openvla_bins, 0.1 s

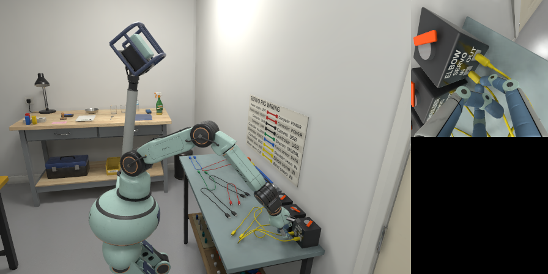R 364 424 1140, 48 77 41, -84 55 -4, 15, tips 0 28 100, 8 5 144, -8 4 143. Base. Camera 795, 3 -95 -32

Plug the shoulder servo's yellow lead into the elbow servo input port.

129 127 127 128 128 128 2 128 128 129 128 128 128 128 128 128 128 128 128
